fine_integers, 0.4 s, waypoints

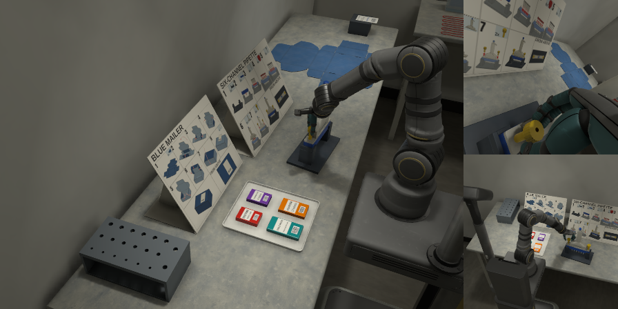R 378 -217 153, 0 -1 -100, 31 -95 1, 30, tips 13 18 104, 20 60 105, 5 61 105. Base. Camera 172 975 991, 30 -72 -63, -92 -39 2
37794,-21697,15289,30946,4955,-87,3003,1290,1789,10433,2028,6034,10530,483,6070,10507,0,0,0

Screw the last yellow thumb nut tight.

37869,-21714,15288,30917,5119,-84,1705,1290,2640,10433,2028,5184,10530,583,5270,10507,6,20,0
